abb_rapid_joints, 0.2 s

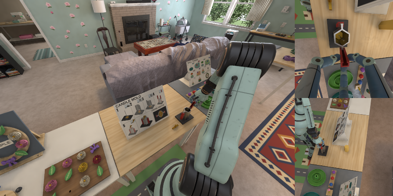R joints 59 35 100 24 39 -48, 312 -440 174, 21 1 -98, 86 -48 18, 14, tips 0 -18 146, 15 9 146, -8 5 143. Torso joints 309. Base. Camera 39 168 784, 60 -36 -71, -52 -86 0
MoveAbsJ [58.8,35.0,100.1,24.3,38.9,-48.2], vmax, fine, tool0;
g_MoveTo 13.7;
Set_thumb [0.0,-17.5,145.6];
Set_index [15.2,9.2,146.3];
Set_middle [-8.1,4.5,142.8];
Set_torso [308.7];
Set_base [0.0,0.0,0.0];

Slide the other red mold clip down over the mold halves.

MoveAbsJ [55.7,36.3,96.6,14.4,41.5,-37.3], vmax, fine, tool0;
g_MoveTo 0.0;
Set_thumb [0.0,-12.3,143.9];
Set_index [9.7,2.2,143.2];
